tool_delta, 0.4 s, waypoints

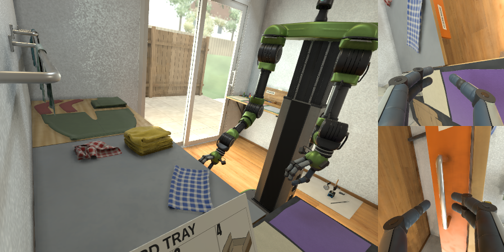R 150 637 992, -74 37 -55, -30 -93 -22, 40, tips 0 -29 145, 12 28 147, -12 28 147. L 464 425 650, -66 74 -14, 72 67 14, 30, tips 0 24 146, 12 -23 147, -12 -23 147. Base. Camera 1382, 4 36 93, 99 -12 0

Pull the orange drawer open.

R503503516500500500501i500500500m500500500 L500500500500500500499t500500500i500499500m500500500 B500500500
